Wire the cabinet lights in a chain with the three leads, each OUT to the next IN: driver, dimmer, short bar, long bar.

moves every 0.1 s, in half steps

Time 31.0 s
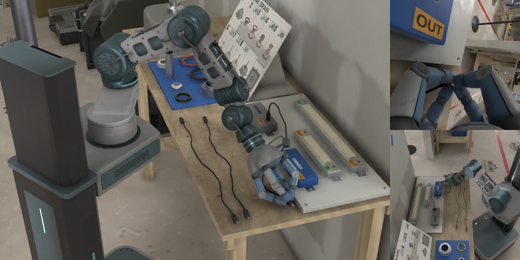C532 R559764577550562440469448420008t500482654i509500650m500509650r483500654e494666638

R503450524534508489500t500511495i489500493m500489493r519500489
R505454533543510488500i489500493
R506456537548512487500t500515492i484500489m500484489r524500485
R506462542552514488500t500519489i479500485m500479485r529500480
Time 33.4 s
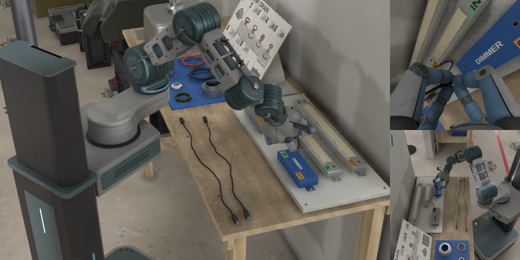C532 R564749625532579553410542491008t500482654i508500650m500509650r484500654e499655616

R500500500t500510496i491500494m500490494r517498490
Rt500510496i492500495m500491495r516498491
Rt500510495r516498491
Rt500511494r516498491
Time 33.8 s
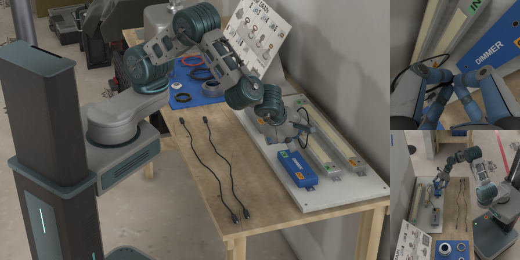C532 R564749625532578553410542491010t500481655i509500651m500510651r484500654e499655616

Rr516498491
R501504498r516498491
R504514495496500499500r516498491
R508524494495500496500r516498491
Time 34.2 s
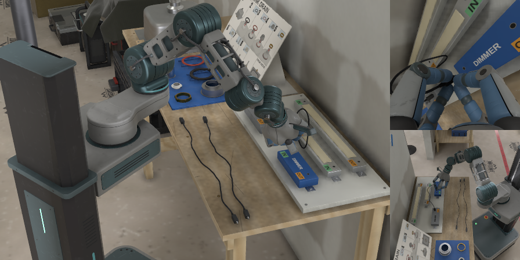C532 R565751625532579552410543490010t500481654i509500651m500510651r484500654e499655615

R507528496495500496500r516497491
R503526497r516497491
R501522498498500499500r516497491
R500518500r516497491
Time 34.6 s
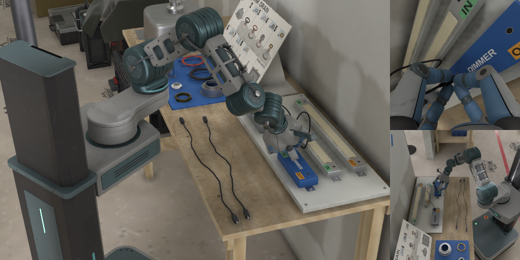C532 R566757624533580551411544490010t500481654i509500651m500510651r484500654e501658615

R500514500r516497491
R500512500495500503500r516497491
R500510500483500509500t501512494i489500493m500489493r518497490e499496531
R501508502472500517500t501516491i484500488m500484488r523497485e498486554
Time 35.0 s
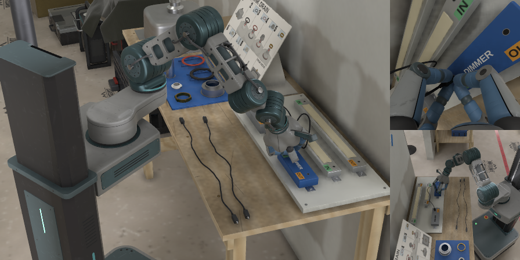C532 R565758624530585544409539486009t500481654i509500651m500510651r484500654e501658617

R501506504469502520500t501519489i479500484m500479484r528497480e499482560
R501508502468502522500t501522486i475500480m500475480r532497476
R499508502466502521500t501525484i472500476m500472476r535497472
R501510504471500519500t501528481i469500472m500469472r538497468
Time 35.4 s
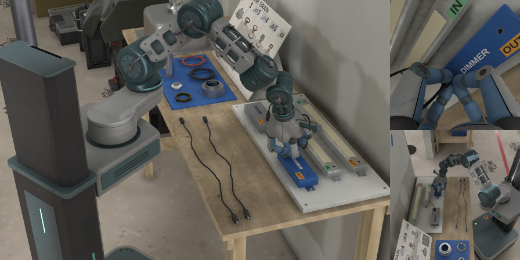C532 R565759624517595524405522480008t500481654i508500650m500509650r485500653e501655629

R499512502r538497468
R498518499494500505500r537497469
R498522499t501527482r537497470
R500522500t501528481r536497470
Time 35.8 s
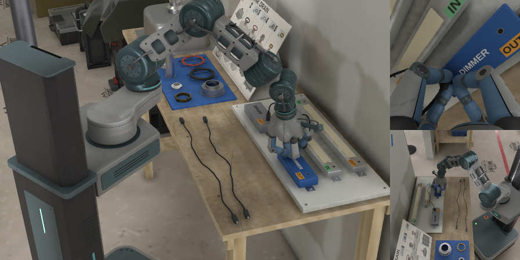C532 R565761624515597520404519479008t500481654i508500650m500508650r486500652e503655632

R500518500r537500469
hold
hold
R500518500499502502500
hold
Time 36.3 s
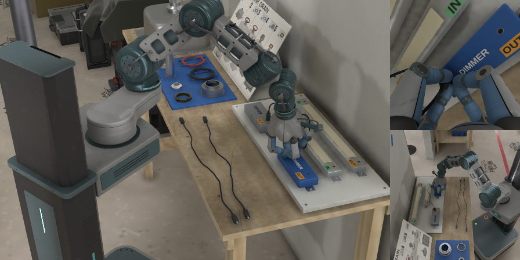C532 R565761624515597520404519479008t500481654i508500650m500508650r486500652e503655632

R500512500
R500502500t500525483i472500476m500472476r534500472
R500498500t500512494i486500491m500486491r517500490
R500498500t500499500i501500500m500501500r499500500
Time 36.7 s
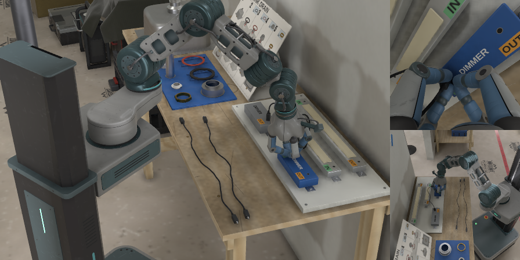C532 R565761624514597520404519479010t500480654i509500650m500509650r485500652e502655632

R501494502493500504500t500498500i502500500m500502500r497500500
R503488505483500509500t500498500i502500500m500502500r497500500
R503488505484500510500t500499499i501500499m500501499
hold
